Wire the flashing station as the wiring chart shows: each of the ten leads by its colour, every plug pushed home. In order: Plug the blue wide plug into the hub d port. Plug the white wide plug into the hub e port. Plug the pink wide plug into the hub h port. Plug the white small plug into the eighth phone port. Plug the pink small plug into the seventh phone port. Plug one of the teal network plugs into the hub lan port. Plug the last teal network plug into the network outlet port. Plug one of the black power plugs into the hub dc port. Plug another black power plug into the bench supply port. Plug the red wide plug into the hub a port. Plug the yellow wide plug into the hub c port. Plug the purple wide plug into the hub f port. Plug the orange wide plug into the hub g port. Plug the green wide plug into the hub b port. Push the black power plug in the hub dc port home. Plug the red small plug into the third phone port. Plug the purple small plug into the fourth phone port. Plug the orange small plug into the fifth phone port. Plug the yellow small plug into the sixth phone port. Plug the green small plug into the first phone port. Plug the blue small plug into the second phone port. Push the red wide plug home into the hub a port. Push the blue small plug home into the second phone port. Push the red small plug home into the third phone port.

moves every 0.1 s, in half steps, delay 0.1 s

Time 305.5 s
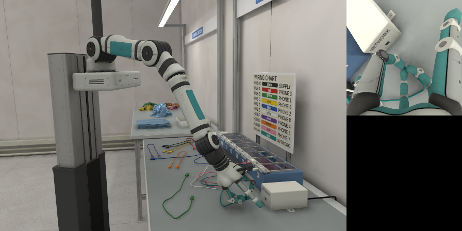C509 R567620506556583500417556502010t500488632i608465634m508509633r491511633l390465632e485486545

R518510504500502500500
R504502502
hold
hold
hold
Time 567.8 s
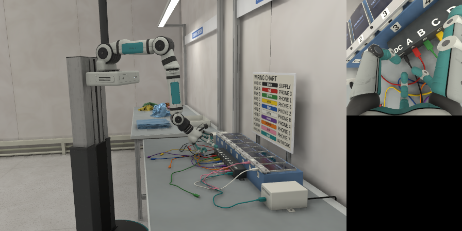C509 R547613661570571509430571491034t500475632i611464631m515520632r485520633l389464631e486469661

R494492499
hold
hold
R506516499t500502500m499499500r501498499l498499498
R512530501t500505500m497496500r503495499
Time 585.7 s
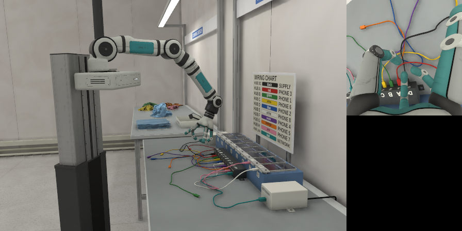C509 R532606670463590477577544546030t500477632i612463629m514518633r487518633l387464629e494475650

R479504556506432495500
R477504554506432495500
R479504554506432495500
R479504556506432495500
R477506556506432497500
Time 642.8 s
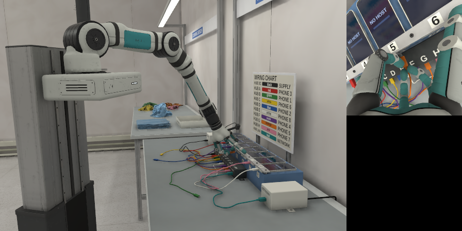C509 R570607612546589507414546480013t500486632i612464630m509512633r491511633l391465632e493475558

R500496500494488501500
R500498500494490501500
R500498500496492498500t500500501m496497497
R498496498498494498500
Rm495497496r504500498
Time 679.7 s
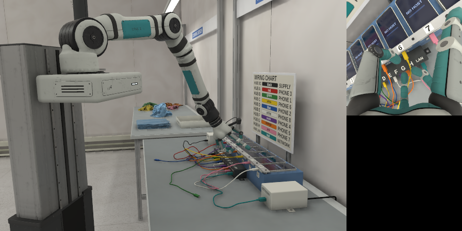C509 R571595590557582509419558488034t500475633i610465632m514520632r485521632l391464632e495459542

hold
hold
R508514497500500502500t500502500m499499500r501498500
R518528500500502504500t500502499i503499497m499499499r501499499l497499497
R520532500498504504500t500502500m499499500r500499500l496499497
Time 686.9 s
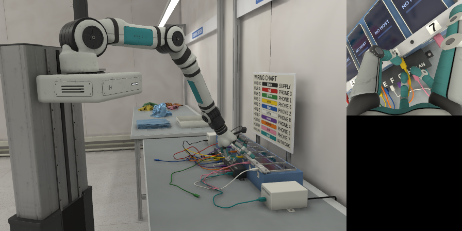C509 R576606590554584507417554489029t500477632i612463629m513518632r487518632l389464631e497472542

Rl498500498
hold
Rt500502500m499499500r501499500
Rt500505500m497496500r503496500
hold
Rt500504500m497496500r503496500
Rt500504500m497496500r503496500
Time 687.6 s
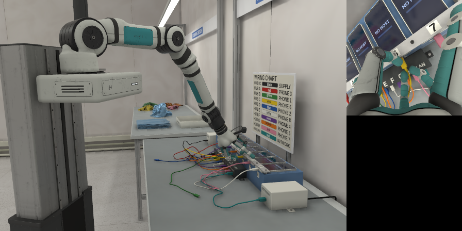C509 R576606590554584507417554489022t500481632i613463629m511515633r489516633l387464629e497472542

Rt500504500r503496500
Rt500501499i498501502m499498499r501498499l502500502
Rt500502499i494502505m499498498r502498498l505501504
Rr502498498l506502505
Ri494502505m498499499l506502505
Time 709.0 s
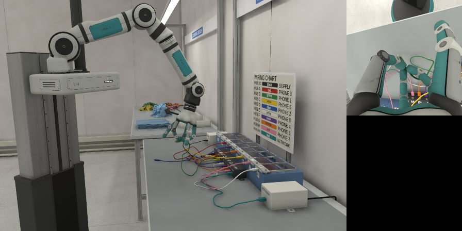C509 R506584589469593480578538551008t500491630i594470643m509509632r491509632l406469643e468443584

B460535480
B459536479
B459536479
B460536479
B459536479
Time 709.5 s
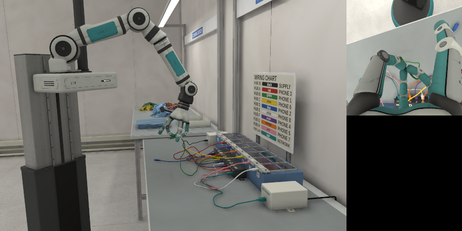C509 R497584607467593482581538544008t500491630i594470643m509509632r491509632l406469643e460443605

B459537479
B459537479
B459536479
B459536478
B459537478
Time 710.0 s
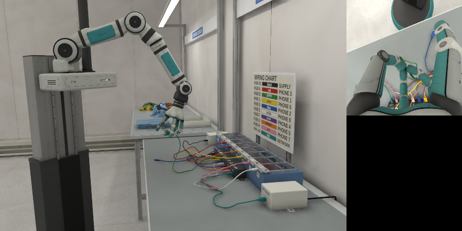C509 R491584626466593485585538537008t500491630i594470643m509509632r491509632l406469643e453443627

B459536479
B459535480
B460535480
B461535479
B461535480
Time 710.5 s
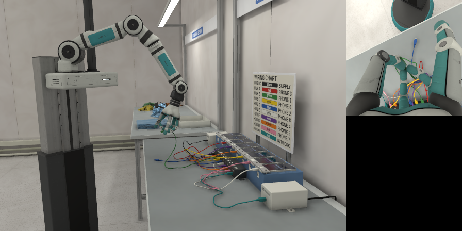C509 R486584645465593488588538530008t500491630i594470643m509509632r491509632l406469643e448443650

B461534481
B462533481
B463533481
B464532481
B465531481
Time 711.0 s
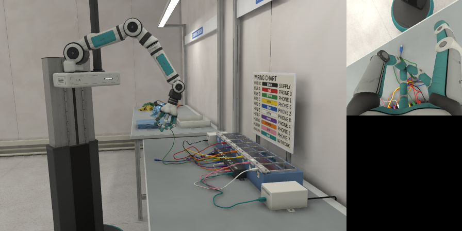C509 R483584664464593491590538523008t500491630i594470643m509509632r491509632l406469643e445443671

B466530482
B467529483
B467528484
B468528484
B470527485
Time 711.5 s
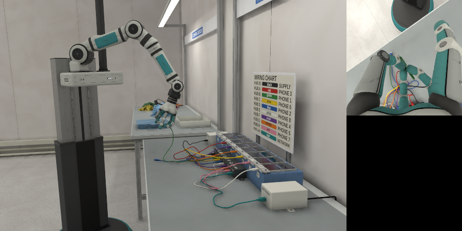C509 R481584680463593493591538517008t500491630i594470643m509509632r491509632l406469643e444443690

B472525485
B473524486
B474523487
B475521487
B477520488
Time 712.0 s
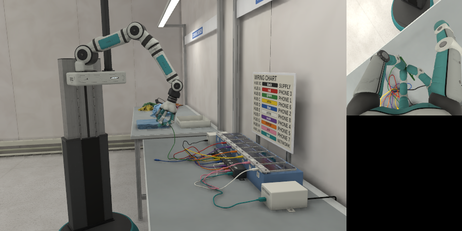C509 R481584694463593495592538512008t500491630i594470643m509509632r491509632l406469643e445443706

B478519489
B480518490
B481516490
B483515491
B485513492
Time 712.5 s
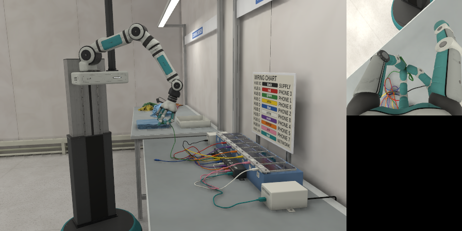C509 R481584704463593497592538508008t500491630i594470643m509509632r491509632l406469643e445443718

B486512493
B487510494
B490509495
B492507496
B493506496
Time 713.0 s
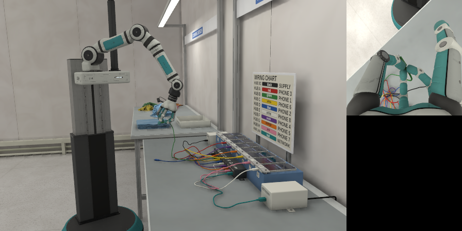C509 R481584711463593498593538506008t500491630i594470643m509509632r491509632l406469643e446443725

B495505497
B497503498
hold
hold
R502500500500510500500
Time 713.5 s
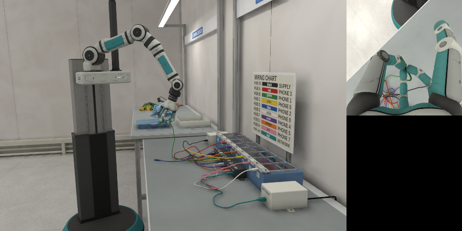C509 R481584713462593498593538505008t500491630i594470643m509509632r491509632l406469643e446443727

R508502499500522500500
R512502499500534500500
R514504497500544500500
R514506497500548502500
R516504496500548500500
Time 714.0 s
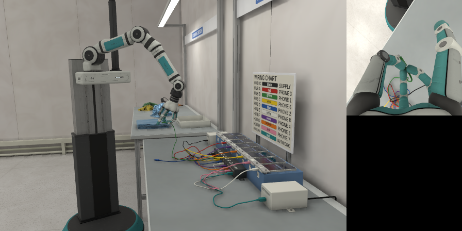C509 R484586712463592507591538482008t500491630i594470643m509509632r491509632l406469643e447447724

R516504496502548500500
R516504496502548500500
R516506496500548500500
R516506496500546500500
R516504496502546500500
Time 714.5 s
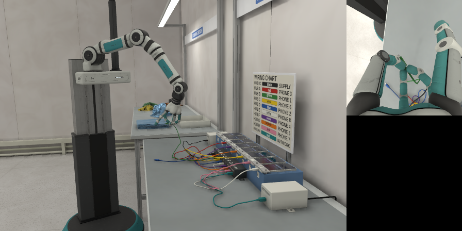C509 R490587712469592524572539443008t500491630i594470643m509509632r491509632l406469643e446452718

R516504496502548500500
R516506498502548500500
R516506498502548500500
R516504496500548500500
R518504496500548500500
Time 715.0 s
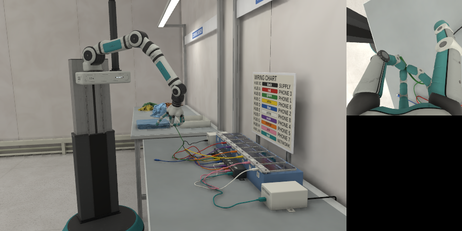C509 R496590711483591537539541417007t500491630i594470643m509509632r491509632l406469643e445454713

R522506496502548498500
R524508496502548498500
R525508493502548500500
R529508493502548500500
R529508493502546498500
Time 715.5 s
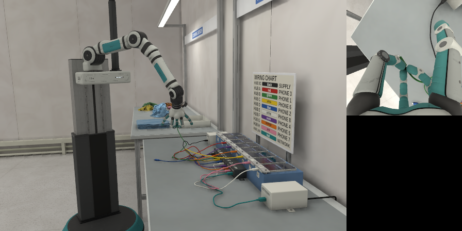C509 R503592710501591542497542409007t500491630i594470643m509509632r491509632l406469643e444455710

R528508495500546498500
R528510495500548498500
R530508495502548498500
R530508495502548498500
R530508495500548498500
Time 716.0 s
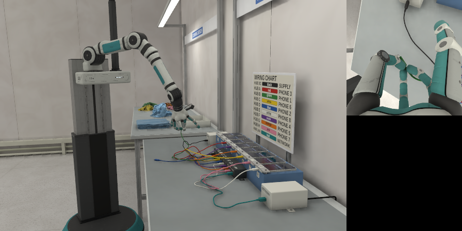C509 R513595708520590538457543421007t500491630i594470643m509509632r491509632l406469643e444457710

R534510495500548498500
R541508492502548498500
R551508491502548498500
R557510490502548498500
R563510488500548498500
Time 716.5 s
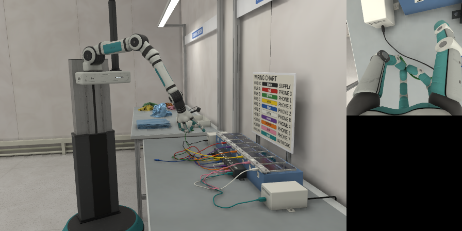C509 R525598705536590526426544449007t500491630i594470643m509509632r491509632l406469643e446460712

R567510485500546498500
R567510487500544496500
R563508490500540496500
R556506495500528498500
R548508497500516498500
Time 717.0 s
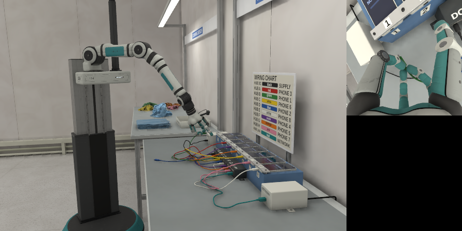C509 R544602701545589509412546485007t500491630i594470643m509509632r491509632l406469643e450471718

R544508502
R536506502
R520502502
hold
hold
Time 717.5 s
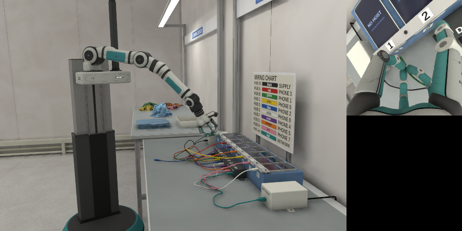C509 R556605701546589506412546492007t500491630i594470643m509509632r491509632l406469643e450485720

hold
hold
hold
Ri502499499m497499499r503499499l498500499
R496498500500502500500t500499501i509497495m498500499r503500499l491497495
R498498500t500497502i515495490m499501500r502501500l487496492
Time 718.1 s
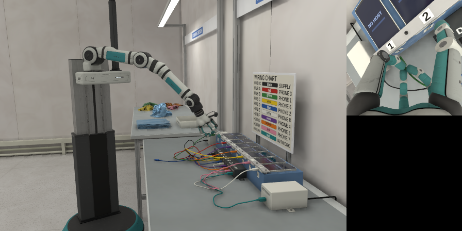C509 R556605701546589506412546492007t500491630i594470642m509509632r491509632l406469642e450485720

Rt500496502i515495489m499501500r502501500l487496491
R496498500498500502500t500497502i512496491l489497491
R496498500m498501500r502501500l492497493
R500498502m497501500l495498495
R502500502
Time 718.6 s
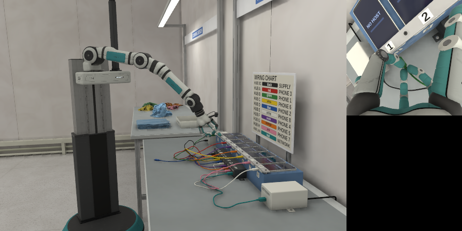C509 R556605701545589505411545492011t500487633i612464630m509510633r491511633l388464630e450486721

R500504500
R502502500i502499498m497500499r503500499
hold
R496498502m496500499r503499499
Rr504499499
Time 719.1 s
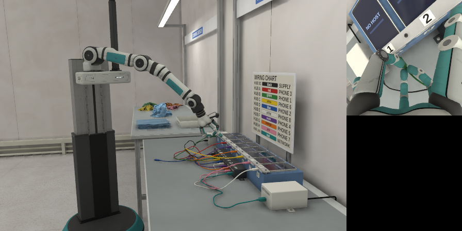C509 R557606701545589505411545492012t500487633i613463629m509511633r491511633l388463629e450490721

Rr504499498
Rm496499498
Rr504498497
hold
R496494502m495499497r505498497
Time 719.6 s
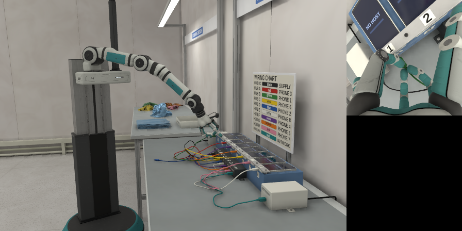C509 R557606701545589505411545492012t500487633i613463629m509511634r491511634l387463629e450490721

hold
Rm495498497
Rr505498497
hold
R496496500m494499497
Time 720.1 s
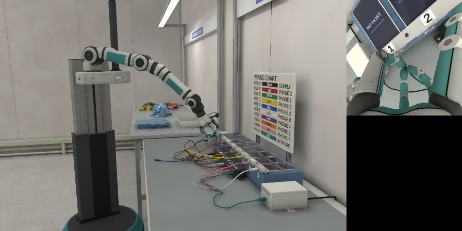C509 R557606701545589505411545492011t500487633i613463629m509511633r491511633l387463629e450490721

Rr506498496e500504498
Re502500500
Re502498500
Re502500498
Re502500500
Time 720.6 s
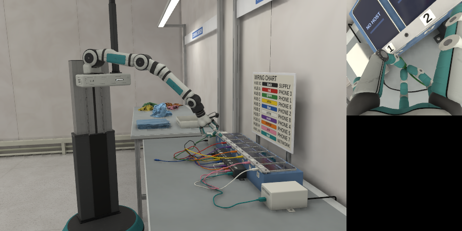C509 R557606701545589505411545492011t500487633i613463629m508511633r491511633l387463629e450489721

Rr507498496e500502498
Rm493499497e500504500
hold
R496498500e500508500
Rm493499496r507498495
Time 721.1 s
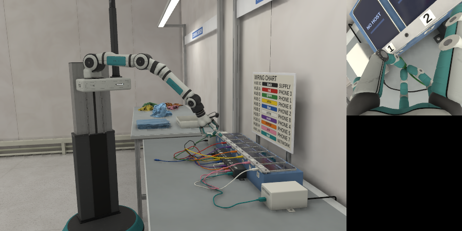C509 R557606701545589505411545492011t500487633i613463629m508511633r491511633l387463629e451488721

Rr508498495
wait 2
Rm492499496
hold
R498498502
R500498502500502500500r509498495
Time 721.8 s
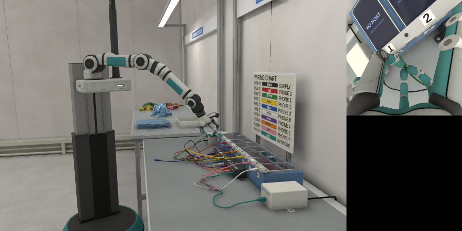C509 R557606701545589505411545492011t500487633i613463629m508510633r491511633l387463629e451488721

R502500502
hold
R500500502m491499496
R500498502500502500500
Rr509498494
